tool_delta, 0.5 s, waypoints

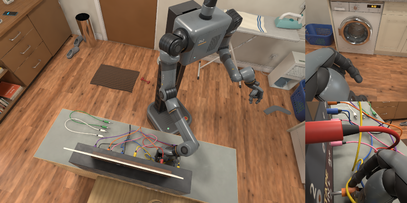R 88 1034 210, -27 83 -48, -74 14 66, 0, tips 12 38 123, 24 58 125, 6 45 63, -14 43 57. L 727 909 580, -1 82 -57, -97 -14 -19, 12, tips 17 -27 123, 25 -66 125, 6 -44 75, -13 -40 67. Base. Camera 1076, 4 85 52, 100 -5 0

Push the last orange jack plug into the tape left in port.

R504495504500500500501t505506498i499491497m500499504r500499503 L501501501500500500500t500501500i500500500m500500499r500500500
